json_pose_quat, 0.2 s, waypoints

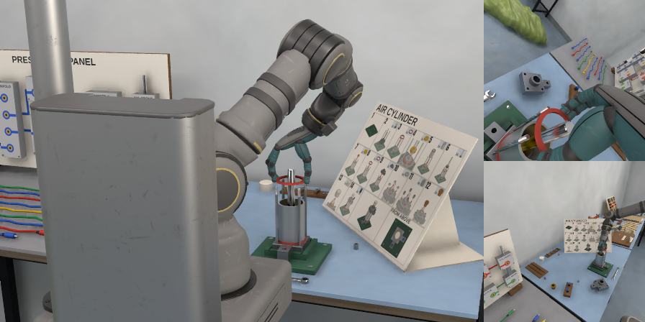R 506 4 975, 0 0 -100, -2 100 0, 55, tips 13 5 105, 17 72 106, 4 72 106. Base. Camera -842 -407 1414, 90 34 -27, 35 -94 -2
{"arm": {"position": [0.506, 0.004, 0.975], "rotation": [0.001, 0.010, -1.000, 0.002], "gripper": 0.055, "thumb": [0.013, 0.005, 0.105], "index": [0.017, 0.072, 0.106], "middle": [0.004, 0.072, 0.106]}, "base": [0.000, 0.000, 0.000]}

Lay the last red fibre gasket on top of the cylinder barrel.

{"arm": {"position": [0.506, 0.003, 0.971], "rotation": [0.001, 0.010, -1.000, 0.003], "gripper": 0.040, "thumb": [0.014, 0.014, 0.105], "index": [0.016, 0.066, 0.106], "middle": [0.003, 0.068, 0.105]}}
